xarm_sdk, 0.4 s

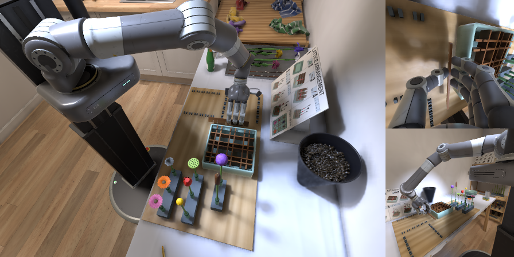R 428 418 68, 20 -45 -87, 34 -80 50, 1, tips 0 -14 176, 30 11 178, 0 11 178, -30 11 178. Base. Camera 682 -148 835, -42 42 -80, 79 60 -10
arm.set_servo_cartesian([427.5, 418.1, 67.7, 150.1, -0.5, 23.1])
arm.set_gripper_position(6)
arm.move_thumb(0.0, -13.6, 175.8)
arm.move_index(30.3, 11.0, 178.0)
arm.move_middle(0.0, 10.8, 178.3)
arm.move_ring(-30.3, 11.4, 178.2)
base.move(0.0, 0.0, 0.0)

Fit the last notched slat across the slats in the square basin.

arm.set_servo_cartesian([427.3, 418.3, 89.5, 150.0, -0.3, 22.9])
arm.set_gripper_position(0)
arm.move_thumb(0.0, -4.0, 171.7)
arm.move_index(30.3, 5.0, 175.6)
arm.move_middle(0.0, 4.5, 175.9)
arm.move_ring(-30.3, 7.2, 176.1)
base.move(0.1, 0.0, 0.0)
